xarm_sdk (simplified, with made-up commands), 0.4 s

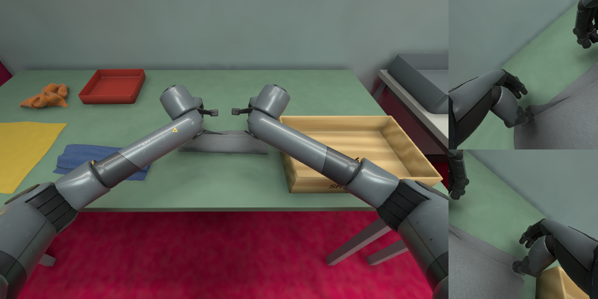R 688 -102 49, 13 0 -99, 99 -3 13, 41, tips 17 18 123, 26 76 124, 6 76 125, -15 77 121. L 687 94 47, 13 -2 -99, -99 1 -13, 42, tips 17 -17 124, 26 -75 125, 6 -76 125, -15 -76 121. Base. Head 0 49. Camera 128 0 537, 66 0 -75, 0 -100 0
right.set_servo_cartesian([687.7, -102.3, 48.8, 172.4, -0.4, 88.4])
right.set_gripper_position(367)
right.move_thumb(17.1, 18.0, 123.3)
right.move_index(26.2, 75.7, 124.3)
right.move_middle(5.6, 76.2, 124.6)
right.move_ring(-15.2, 76.5, 121.0)
left.set_servo_cartesian([687.1, 94.4, 47.4, -172.3, -0.8, -90.9])
left.set_gripper_position(369)
left.move_thumb(17.0, -17.5, 123.6)
left.move_index(26.1, -75.5, 124.9)
left.move_middle(5.6, -75.7, 124.8)
left.move_ring(-15.2, -76.4, 120.8)
base.move(0.0, 0.0, 0.0)
head.move(0.1, 48.7)

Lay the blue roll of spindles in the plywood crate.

right.set_servo_cartesian([686.6, -107.3, 64.6, 172.4, -0.4, 88.4])
right.set_gripper_position(370)
right.move_thumb(17.2, 17.0, 124.1)
right.move_index(26.2, 75.8, 124.3)
right.move_middle(5.6, 76.3, 124.6)
right.move_ring(-15.6, 76.5, 121.0)
left.set_servo_cartesian([694.2, 96.2, 40.3, -172.2, -0.8, -91.0])
left.set_gripper_position(366)
left.move_thumb(17.1, -17.4, 123.6)
left.move_index(25.8, -75.6, 124.9)
left.move_middle(5.6, -75.8, 124.8)
left.move_ring(-15.7, -76.5, 120.8)
head.move(0.2, 48.6)
